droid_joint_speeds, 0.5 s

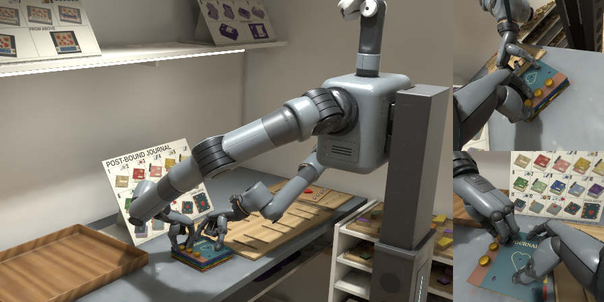R joints 37 12 -88 82 -10 -60 133, 450 182 46, 9 52 -85, 97 -23 -4, 54, tips 19 -3 123, 28 92 125, 6 44 74, -13 41 65. L joints 45 58 -81 59 -45 66 57, 489 263 48, -2 -4 -100, 31 95 -5, 15, tips 12 -32 123, 25 -61 123, 6 -65 123, -13 -40 64. Torso joints 778. Base. Camera -516 1480 806, 55 -79 -27, -82 -58 3

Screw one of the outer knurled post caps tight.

[0.00, 0.00, 0.00, -0.01, 0.01, 0.01, 0.00, 0.45, 0.000, 0.000, 0.000, 0.000, 0.000, 0.000, 0.000, 0.000, 0.000, 0.000, 0.000, 0.000, -0.32, 0.50, -0.04, 0.98, 0.13, -1.79, 1.51, 0.80, 0.008, 0.001, 0.002, 0.000, 0.001, 0.001, 0.000, -0.010, 0.004, 0.000, 0.000, 0.006, 0.000, 0.000, 0.000, 0.000]
